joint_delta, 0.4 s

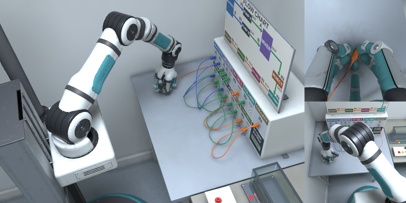R joints -36 57 82 13 52 -60, 493 375 19, -24 4 -97, 5 100 3, 23, tips 0 -20 147, 18 -5 146, 11 16 147, -12 16 146, -18 -6 146. Torso joints 714. Camera 163 -771 1170, 16 68 -72, 94 -33 -10

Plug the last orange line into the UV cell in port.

R515597335514699494477t500506497i493502497m494492496r505493496l509503496
